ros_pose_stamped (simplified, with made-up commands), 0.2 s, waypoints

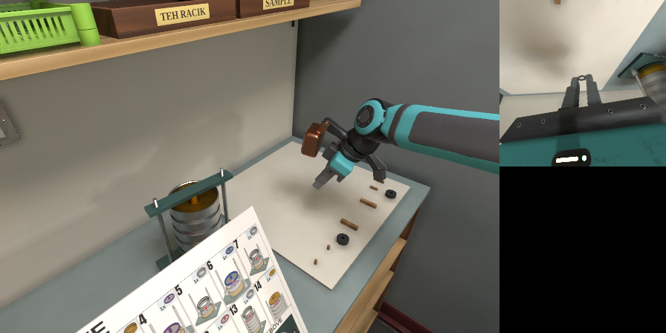R 677 -58 942, 43 26 -87, -53 85 -1, 14. Base. Camera 252 413 1407, 71 -43 -56, -54 -84 -3
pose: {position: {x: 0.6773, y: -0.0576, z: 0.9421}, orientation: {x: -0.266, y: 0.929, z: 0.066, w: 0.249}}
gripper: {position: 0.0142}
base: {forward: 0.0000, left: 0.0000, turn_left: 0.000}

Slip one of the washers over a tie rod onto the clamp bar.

pose: {position: {x: 0.6803, y: 0.0696, z: 0.9900}, orientation: {x: -0.220, y: 0.941, z: 0.057, w: 0.252}}
gripper: {position: 0.0003}
